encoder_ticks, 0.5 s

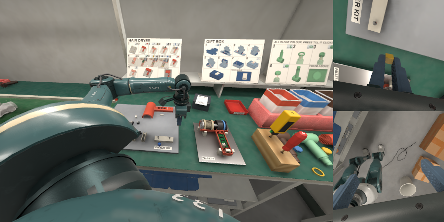R joints 5 119 30 122 -47 100 -138, 281 -307 374, 0 0 -100, 0 -100 0, 110. L joints 70 67 -71 112 -97 92 -2, 414 319 118, 0 0 -100, 71 71 0, 13. Torso joints 501. Base. Head 47 39. Camera 88 63 520, 53 57 -63, 73 -68 0
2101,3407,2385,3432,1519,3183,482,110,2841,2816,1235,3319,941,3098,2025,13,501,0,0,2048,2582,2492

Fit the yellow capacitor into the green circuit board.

2102,3407,2385,3431,1520,3183,481,110,2901,2594,1205,3228,925,3147,2132,0,501,0,0,2048,2581,2492
